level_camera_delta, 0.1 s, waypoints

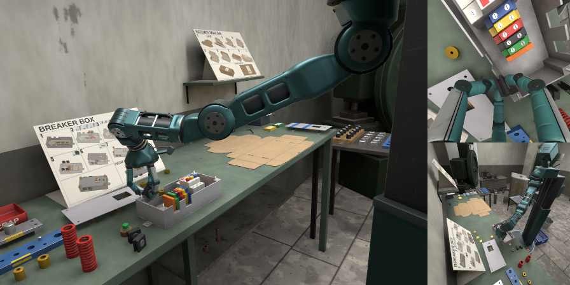R -227 374 809, 5 100 -6, -19 -5 -98, 11, tips 0 -10 147, 19 11 152, -8 5 148. Base. Camera 433, -1 27 96, 100 6 0

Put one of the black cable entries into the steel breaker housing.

R502510499500500500490t500500501i484491493m505497498
